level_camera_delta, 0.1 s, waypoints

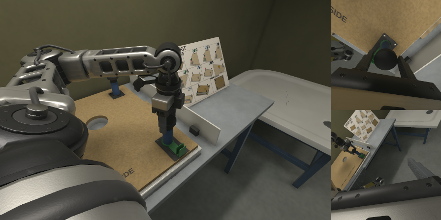R 362 98 -119, 0 58 81, 96 22 -16, 110. L 8 333 361, 1 100 1, 42 -1 91, 63. Base. Head 50 38. Camera 1235, 0 62 79, 100 0 0

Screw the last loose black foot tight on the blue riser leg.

R500500499 L500499499500499500500 B500500500
